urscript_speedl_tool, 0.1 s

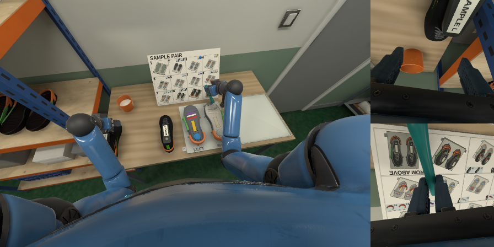R 136 574 573, -37 66 66, -85 4 -52, 15. L -382 558 314, -21 85 48, -97 -13 -20, 94. Base. Head -10 60. Camera 702, 0 87 50, 100 0 0

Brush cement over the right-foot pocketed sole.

speedl(in_tool([-0.034, 0.080, 0.022, -0.69, -0.16, -0.61]), a=5) # right
rq_move(254) # right
speedl(in_tool([0.000, 0.000, 0.000, 0.00, 0.00, 0.00]), a=5) # left
rq_move(0) # left
set_base([0.000, 0.000, 0.00])
set_head([0.00, 0.00])
